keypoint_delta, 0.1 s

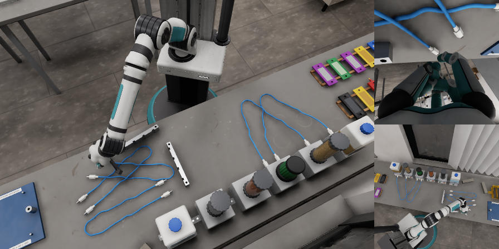R -382 1034 342, -49 87 9, -85 -50 16, 22, tips 0 24 107, 15 -5 147, -15 -18 80, 4 -7 126, -15 -5 147. Base. Camera 1097, 0 90 43, 100 0 0

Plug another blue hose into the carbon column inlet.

R499524504506504497492496498t500503493i500500500m503502514r508491484l500500500 B500500500
